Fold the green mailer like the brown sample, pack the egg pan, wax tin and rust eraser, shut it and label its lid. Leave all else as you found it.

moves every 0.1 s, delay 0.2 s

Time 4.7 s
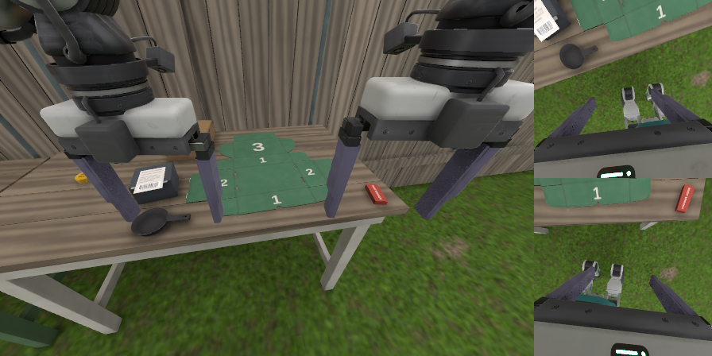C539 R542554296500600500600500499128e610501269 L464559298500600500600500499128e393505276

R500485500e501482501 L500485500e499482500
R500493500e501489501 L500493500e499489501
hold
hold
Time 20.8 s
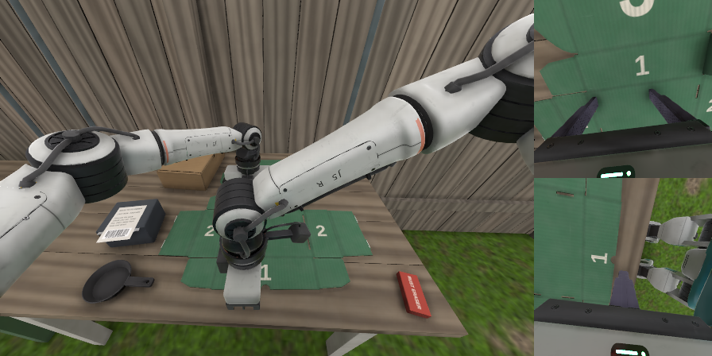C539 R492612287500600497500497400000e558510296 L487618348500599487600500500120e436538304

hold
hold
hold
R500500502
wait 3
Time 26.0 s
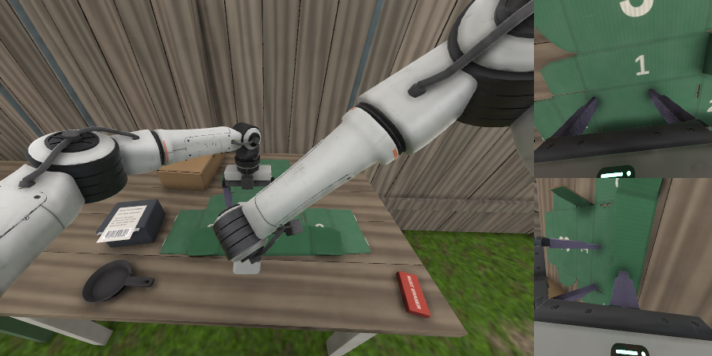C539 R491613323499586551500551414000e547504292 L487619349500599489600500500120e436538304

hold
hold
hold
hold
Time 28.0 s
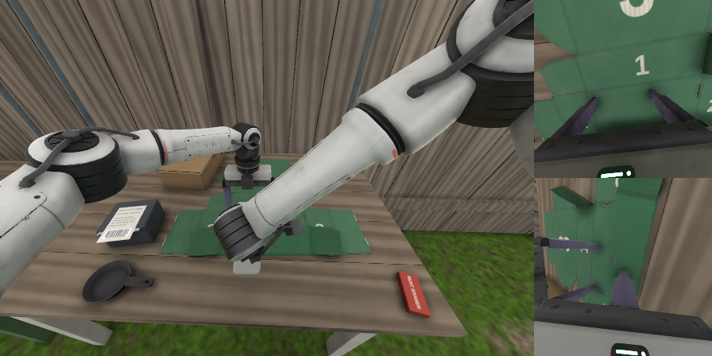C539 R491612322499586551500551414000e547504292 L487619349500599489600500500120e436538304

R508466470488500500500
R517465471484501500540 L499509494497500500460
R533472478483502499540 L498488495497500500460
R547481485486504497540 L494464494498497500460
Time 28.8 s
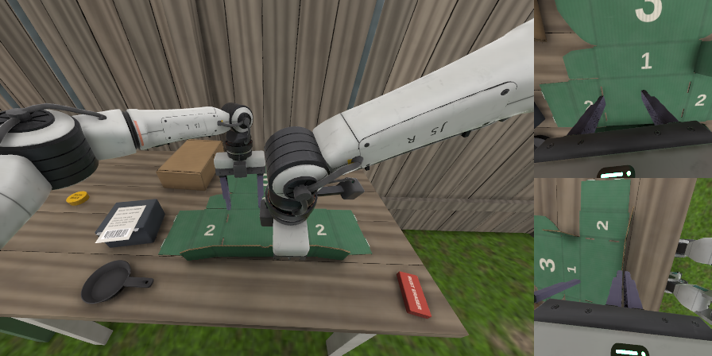C539 R521594307508598519494520402038e580496285 L476601343501600492595501530080e422527300

R556506500495506494500e534505488 L459477476506459503500
R548513501496505495500 L467483471507460504500
R529510501 L477491465507460504500
L486497461507460504500
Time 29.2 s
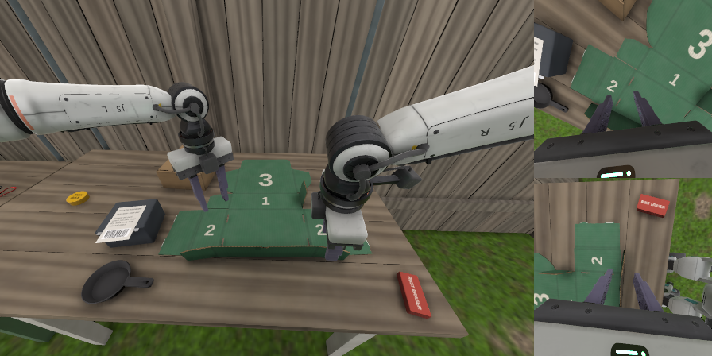C539 R543596308516598511487514402050e596498279 L460592332499600503562498578051e401516288

R501500500500501499500 L491501457507460505500
L493504456506460505500
L493512460506463504500e501488494
L493517467506469503500e504492498
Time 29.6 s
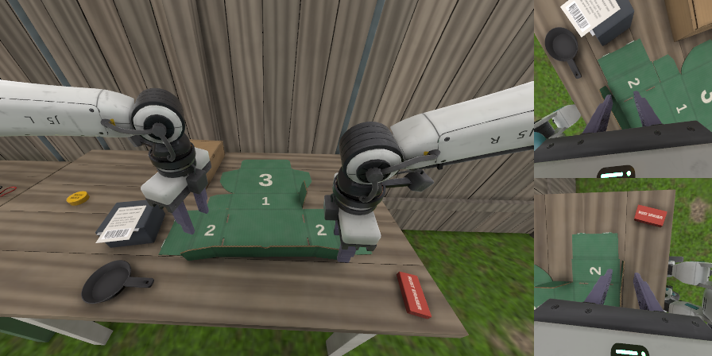C539 R543597308517598511486513402050e597499279 L456592316489599510515492599051e396510281

L495512481503481502500e503497501
L498505494e501499501
L500502499
R500501500
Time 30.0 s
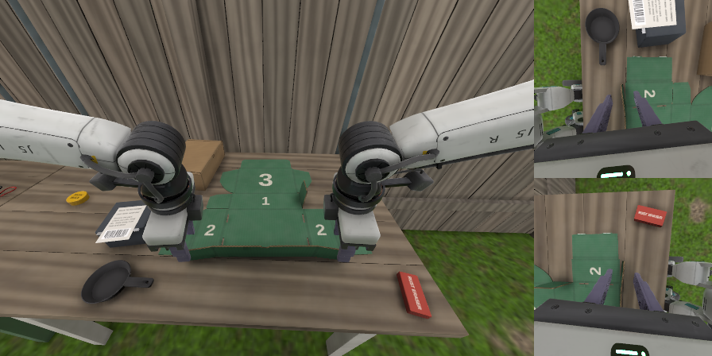C539 R543596308517598511486514402050e597499279 L454597307483598511486486598051e397508281

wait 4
R500500499
R500500498
hold
R500500500
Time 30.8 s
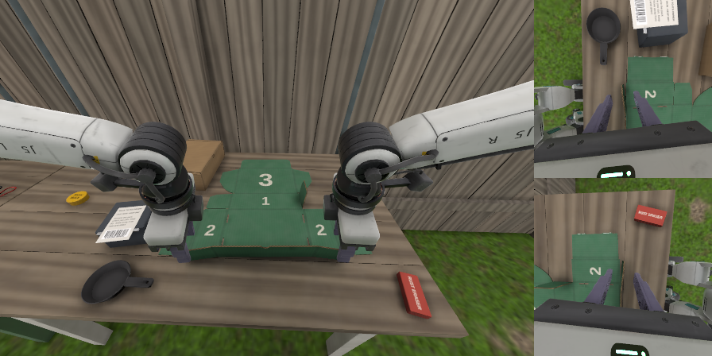C539 R543597307517598511486514402050e597499279 L455597307483598511486486598051e397508281

hold
R500502501500500500472 L500502500500500500472
R503513502501498500500 L498513502501501500500
R505525504503496499500 L496525504503502500500
R506530505503496499500 L495530504503502500500
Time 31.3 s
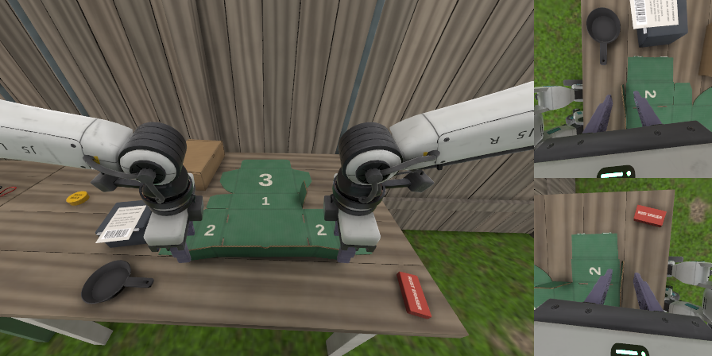C539 R543597308517598512487514402050e597500280 L454597307483598511486486598051e397509282

R505528505502496499478e504521511 L495528503503502500475
R503517503502497500500e506518507 L497517502
L499506501
hold
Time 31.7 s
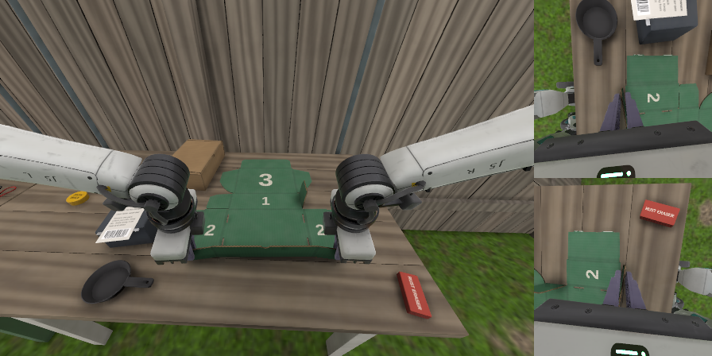C539 R546608310518597517493518402003e598506284 L453609309483597516489482598003e397514284

hold
hold
R501505501498497500500 L499505502498502501500
R501504508496486498500 L499504509496514502500
R500503515493474496500 L500503516493526504500
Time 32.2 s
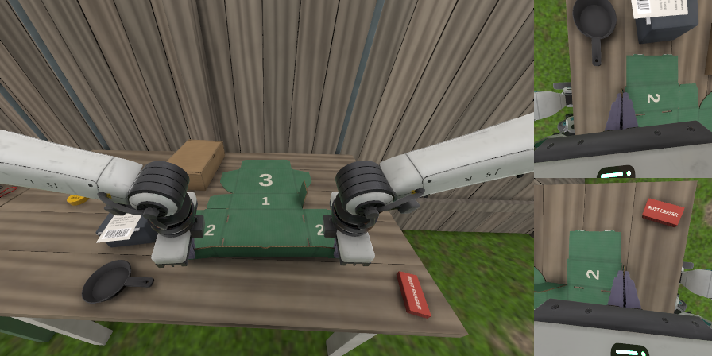C539 R546608310517597518493519402002e598506284 L452609309483597517489481598002e397514284

R498504518492468496500 L502503520492533505500e504500504
R496505518493467497500 L504504520493534504500
R493506517494466498500 L506505519494534503500
R491506517494466498500 L508506518494535503500
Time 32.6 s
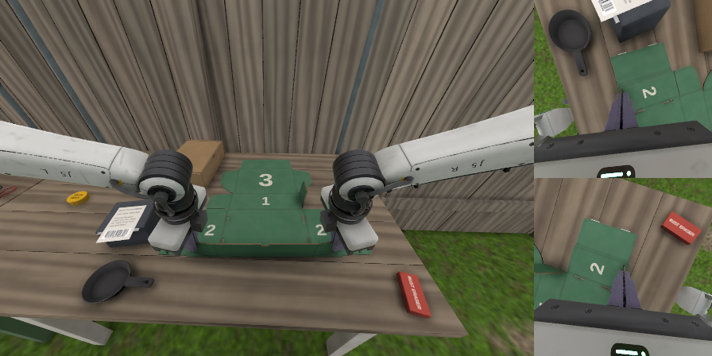C539 R545608316517597515530510405002e597509285 L453608316484598515528490596002e398514285

R489507515494466499500e495507506 L510506516495535502500
R487507513496466499500 L512506514496535501500
R486506510498466500500 L513506511498535501500
R484506508500466500500 L515505509500535501500e504502504
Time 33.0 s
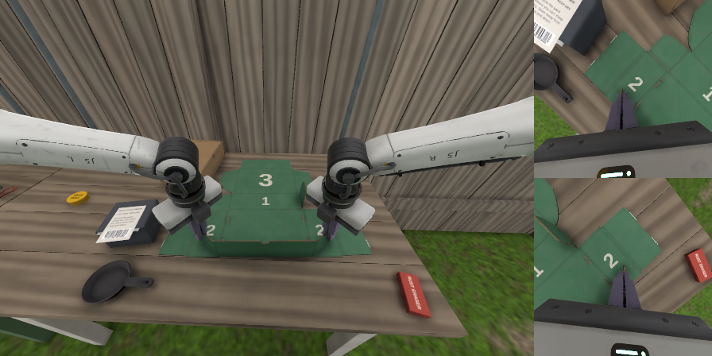C539 R541608323512598513572501431002e596511287 L457608323488598513571499571002e400517287

R483506506500466500500 L516505507501536501500e504501503
R482506504500466500500 L516505505501536501500e503503503
R481506501500467500500 L516505502501535500500e501504502
R481505499501467500500 L516504499501535500500
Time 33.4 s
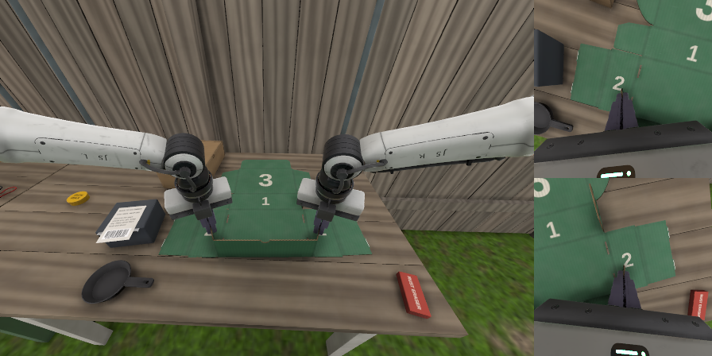C539 R534608327503599517598500481002e596514289 L464608328497599516598500520002e401517289

R480505497500467500500 L516504497501535500500
R481505496500467500500 L516504496501535500500
R482505493500467500500e498505503 L516504494500535500500
R482505491500467500500e498504503 L515504492501535500500
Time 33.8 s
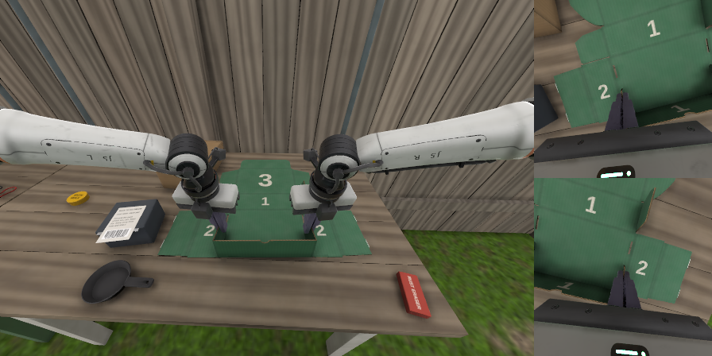C539 R527608327495599516595500530002e595516290 L472608327506599516595499470002e401519290

R483505489500467500500e499506503 L513504490501535500500
R484505488500467500500e499507503 L512504488501535501500
R486505486500467500500e500506502 L510504486500535501500
R488505486500469500500 L508504486500533501500
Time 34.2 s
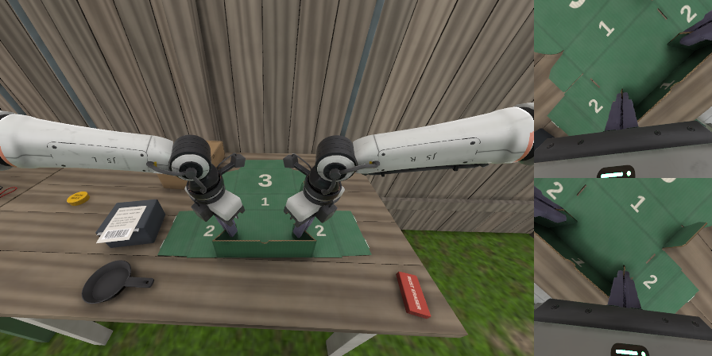C539 R520608323488599512569500572002e596518290 L478609323513598512568500427002e401521290

R492505490500481500500 L504504491500521501500
R495506496500493500500
hold
R497506499
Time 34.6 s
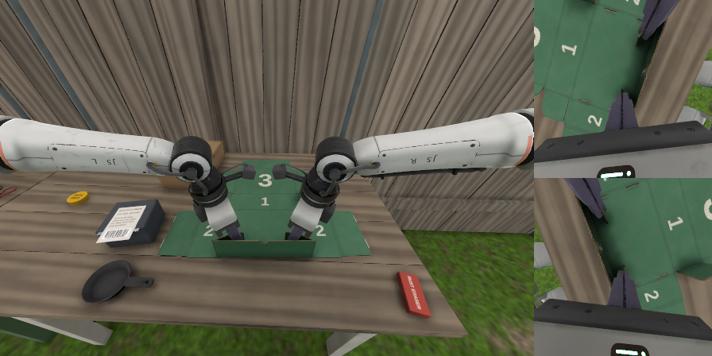C539 R518608319484598508545500589002e596520291 L481608319517598507543499410002e401523291

hold
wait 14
R502506506500516500500 L494505507500485501500
R507506512500532500500 L489505514500469501500
R512506514500540499500e495492500 L485505516500461501500e502492499
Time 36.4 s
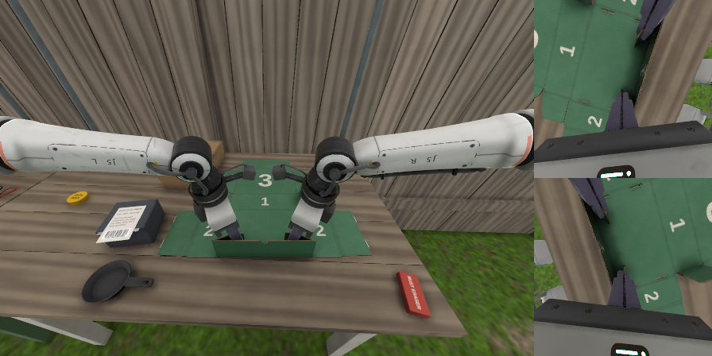C539 R518608320485598509552500585002e596520291 L480608321516598508551499414002e401523291

R515505513500543500534e495491499 L482504515500458501534
R517505510501543500500 L480504511501458501500
R518505507501541500500 L479504508501460501500
R517505504500536500500 L481504505500464501500
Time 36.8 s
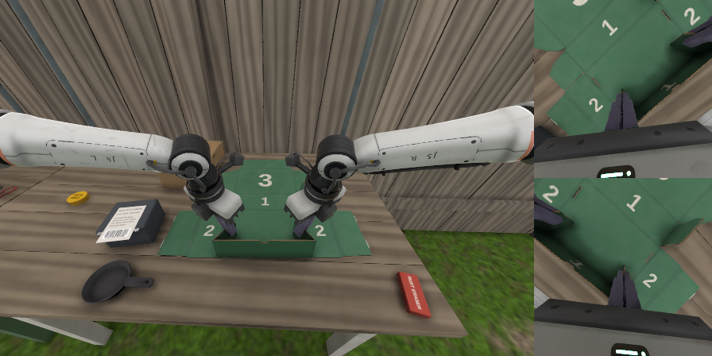C539 R525608326493599515591500540002e596516290 L473608327508599515591499458002e401520290

R514501501500530500540 L485496504501471500500
R508472498501519500540e501481492 L491473498501482500500e497483492
R498451495499509499540e498473489 L493454496500491500464e495476487
R475460504494502499537e476485505 L486464515497497501500
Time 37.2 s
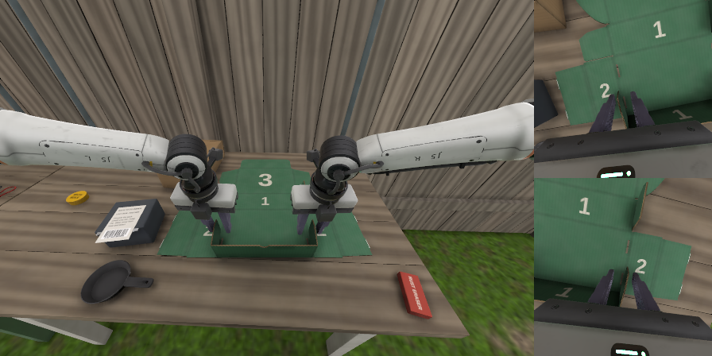C539 R531605326500599517600500499064e596513287 L467605327500598517600500499036e400516287

R455486517489499500537e453504523 L476488539494500502500
R451514521488498500500 L471505552492501501500
R461533516491498501500 L470509553493502501500
R479548508496499501500 L471510552494502502500
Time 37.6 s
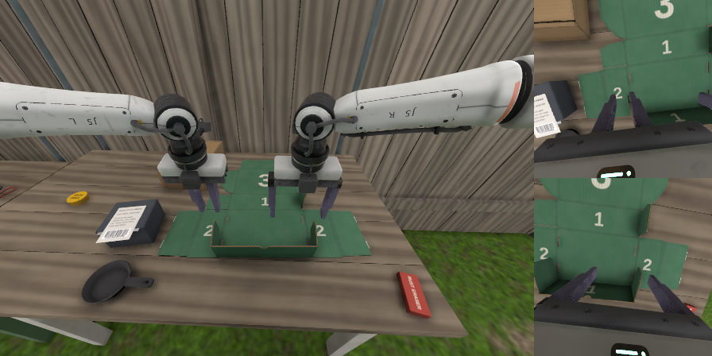C539 R514599331501600502600499498120e580512294 L456597343499600508600501501000e401516288

R494556503 L472513550495501502500
R501549501 L475527539496501502500
R503533500e499513503 L479540525498501501500
R502517500500499500500 L487532513
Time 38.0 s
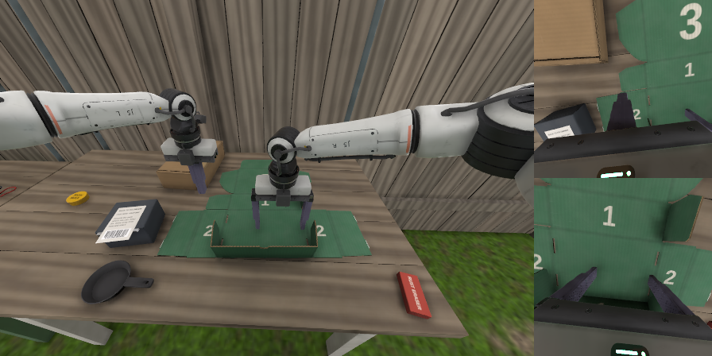C539 R510618333500600500600500498120e573525299 L446603360497600500600503499000e410525296

L495514506
L500504503
hold
hold
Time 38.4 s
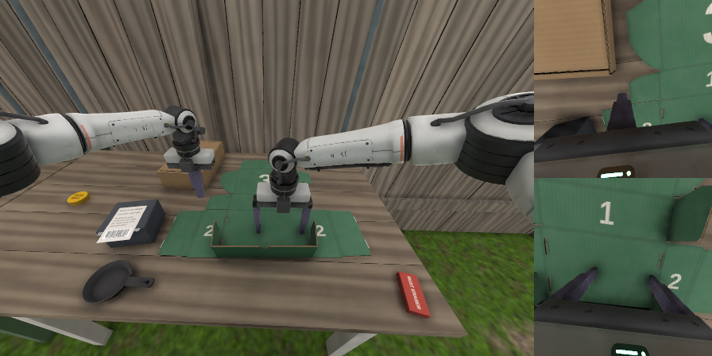C539 R510619334500600500600500498120e572525300 L443611364497600500600503499000e412531298

hold
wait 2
L500502503
hold
L501502502
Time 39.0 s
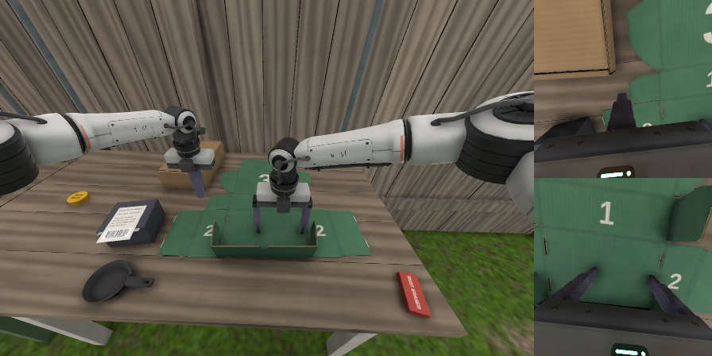C539 R511619334500600500600500498120e572525300 L443611364497600501600503499000e412530298

hold
hold
L498511499499499500500
L496521497499498500500
L497523498
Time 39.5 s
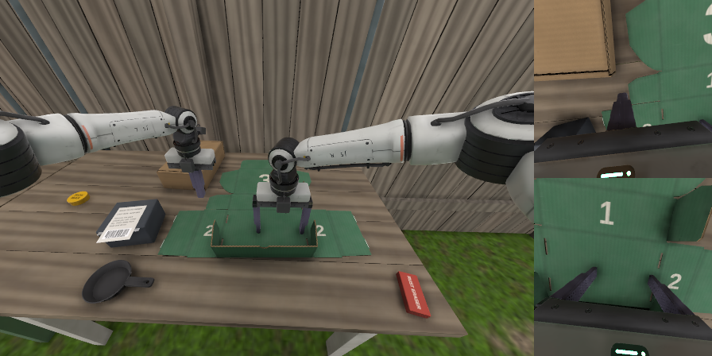C539 R510619334500600500600500498120e572525300 L443613364497600500600503499000e412531298

L500517501
L504510501
L508504501
L511502501
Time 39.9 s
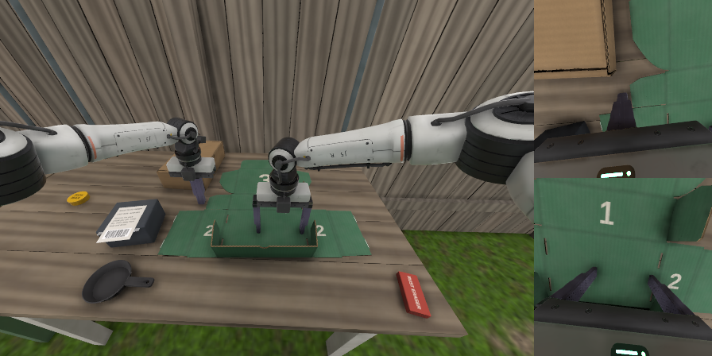C539 R511619334500600500600500498120e572525300 L442620363497600500600503500000e412535298

L511502501
L507501502
L506500502
L506497501500500498500
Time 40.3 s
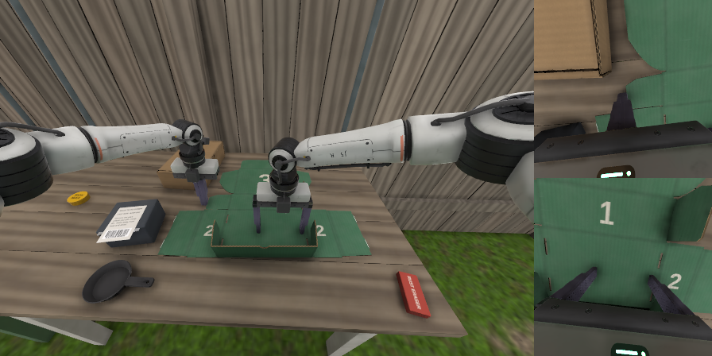C539 R511619334500600500600500498120e573525300 L444619363496600500600504501000e414535299

L507494501500500497500
R502513500500499500500 L507492501500501495500
L508491501500501493500
L509491501500500491500
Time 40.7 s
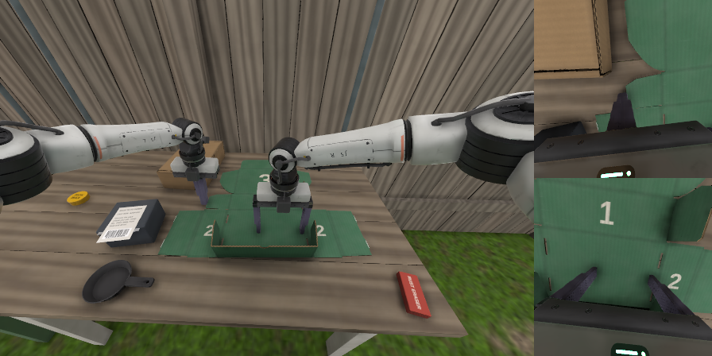C539 R511619334500600500600500498120e573525300 L445618363497600500600503501000e413534299

L509490501500500488500
L511490501500501485500
L513490501500500483500e484501492
L515490501499498481500
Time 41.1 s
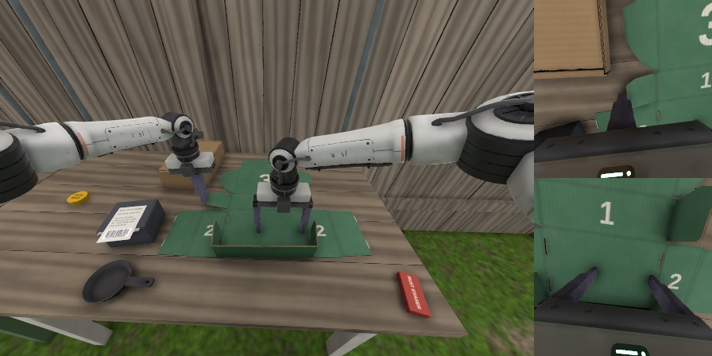C539 R511619334500600500600500498120e573525300 L446613363513599500599487501000e407534296

L517491500498495480500
L517494500496493479500
R501513499 L519495500495492478500
L521497501495492481500
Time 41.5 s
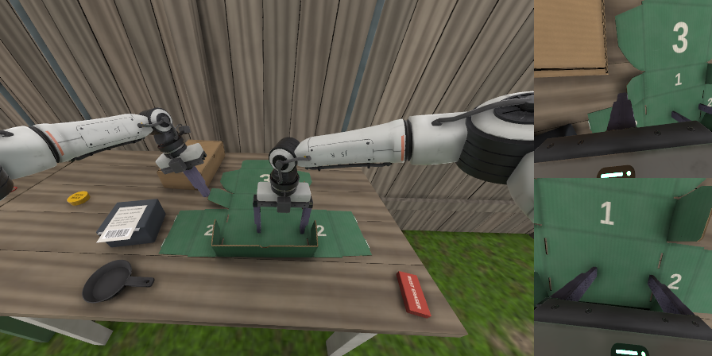C539 R511619334500600500600500498120e573525300 L449608363536593501593465506000e400537293

L523499501496494486500
L529503501499498496500
L535508501501502506500
L535508502502504510500
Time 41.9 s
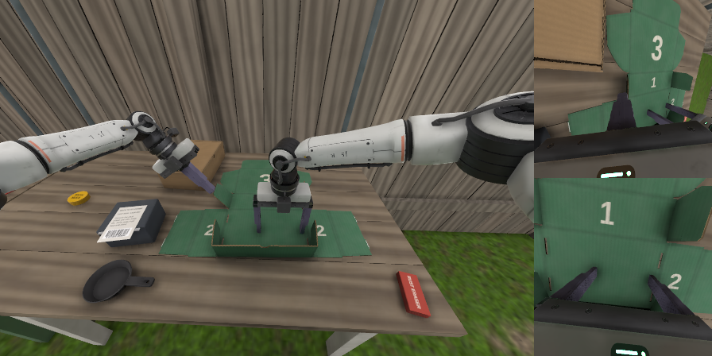C539 R511619334500600501600500498120e573525300 L458604363556583501582445516000e399541292

L529508502502504510500
L525513501502504509500
L522516501502504509500
L517518501502504508500
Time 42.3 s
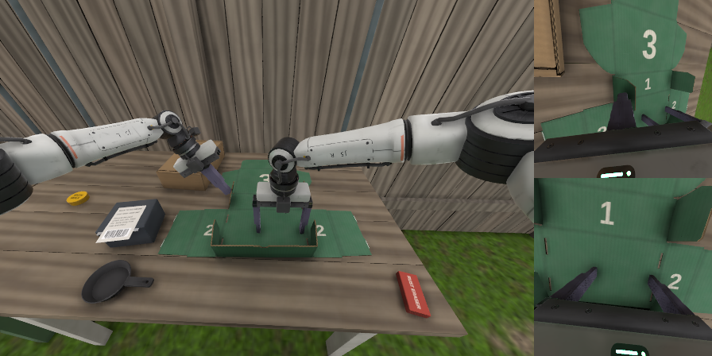C539 R511619334500600501600500498120e572525300 L470608363545589500589456511000e408538297

L513518502501503507500
L507512501
hold
hold
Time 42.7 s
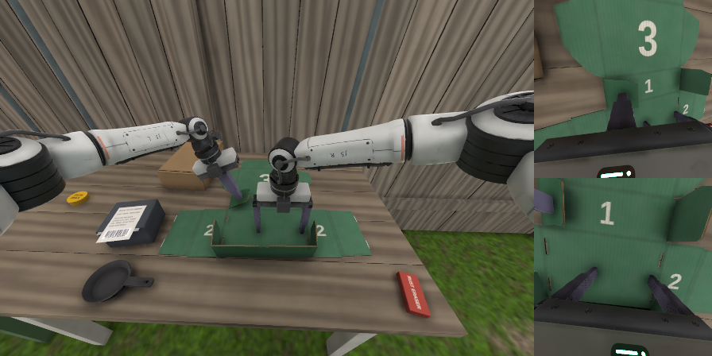C539 R511619334500600500600500498120e572525300 L477614363534594500594466505000e416538300

hold
hold
hold
hold
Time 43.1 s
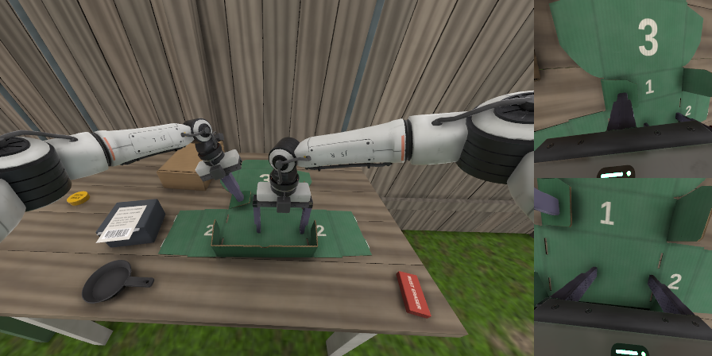C539 R511619334500600500600500498120e572525300 L477614363535594500594466505000e416539300

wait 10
L487484502501503506500e501482499
L475467501501504512500
L472458500500499514500
L476462499498491513540
L485474500496479510540
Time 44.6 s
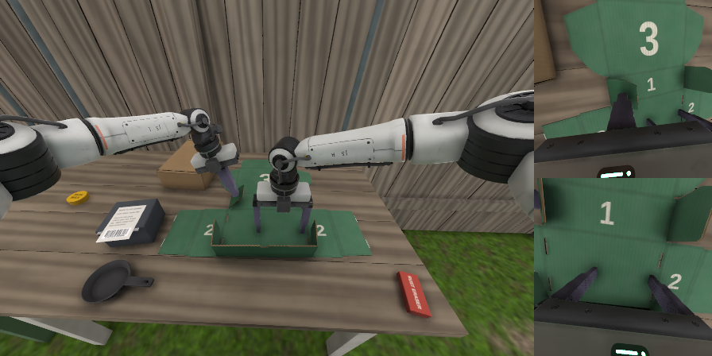C539 R511618334500600500600500498120e572525300 L470604363524597501597476502000e416528299

L493490501495467507540
L498499502495461506540
L500501503495460505540
L501502503495461504540
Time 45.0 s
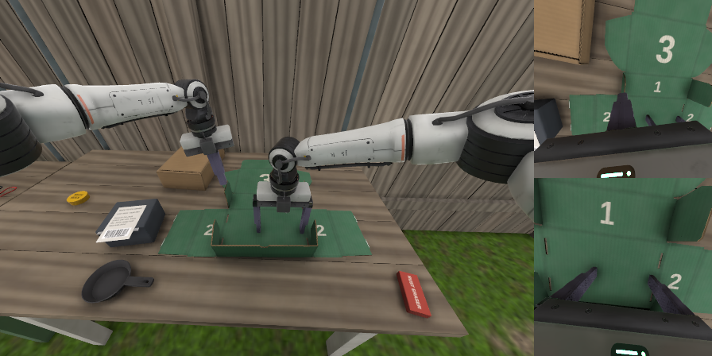C539 R511618334500600500600500498120e573525300 L465595363509600501589492545014e420522299

L500503502496461504540
L501504501496460504540e515496503
L501503502496460504531
L501503502496460504500
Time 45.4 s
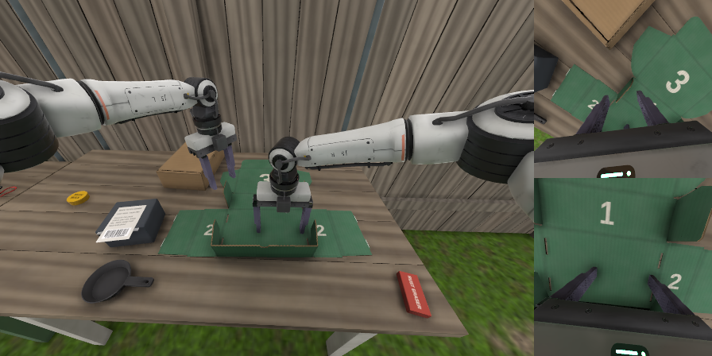C539 R511618334500600500600500498120e573525300 L465595363504600498555499584085e426521300

L501503502496463504500
L500503501497477502500
hold
hold
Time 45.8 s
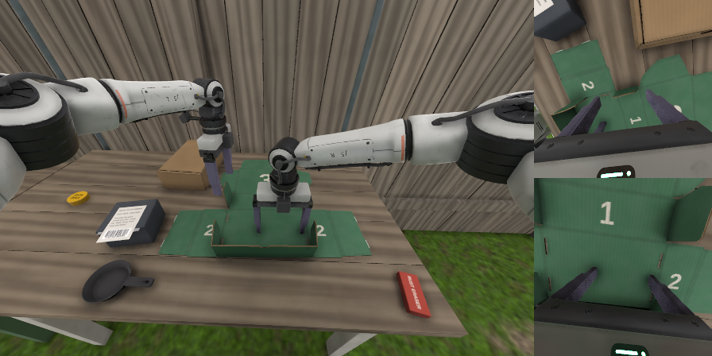C539 R511619334500600500600500498120e572525300 L465596363500600494502506600106e432522301

hold
hold
R501515499499499499500 L502520502500501500497
R502518500499498498500 L503536501
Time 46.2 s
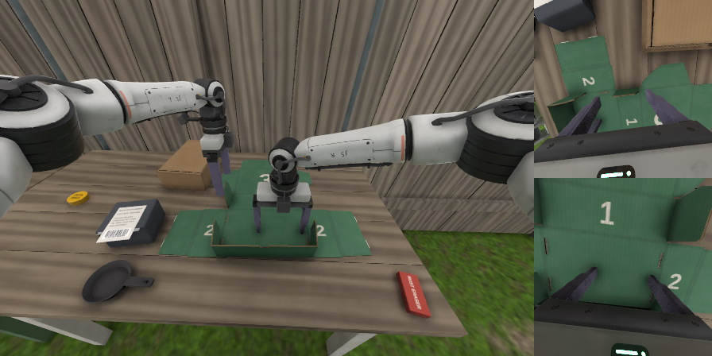C539 R511619334500600500600500498120e572525300 L465596363500600493499507600106e431522301

R502520500499498497500 L502530494
R502522500500498496500 L500512488
L499500489
L499496492
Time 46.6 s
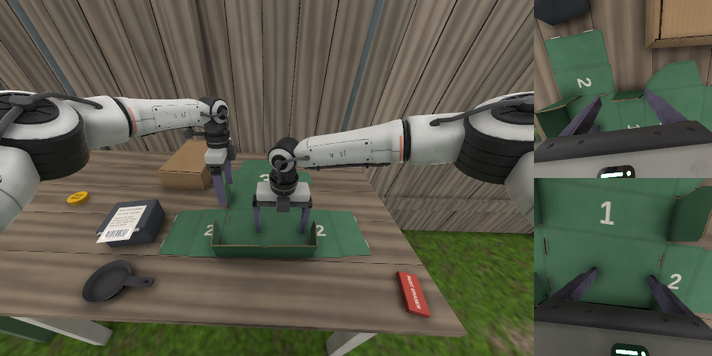C539 R510619334500600501600500498120e572526301 L466606360500600494500506600104e428525302

L500496493
L500496491
L500495490
L500495488
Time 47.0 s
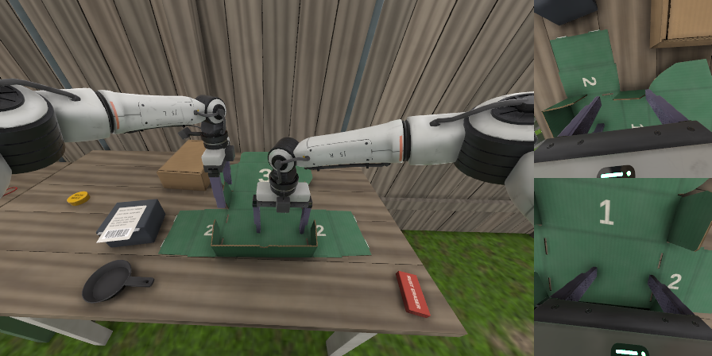C539 R510619334500600500600500498120e572526301 L466603358500600496500504600104e424521300

L500496485e495489496
L499496483
L499496481
L499498479
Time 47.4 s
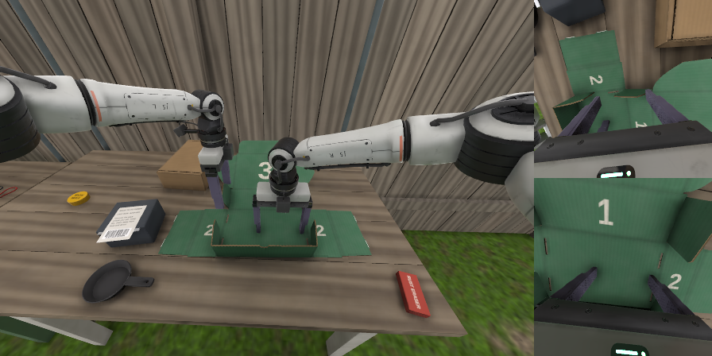C539 R510619334500600500600500498120e572526301 L466599353500600496500504600104e421516298

L499500478
L499502477
L499504477
L499506478
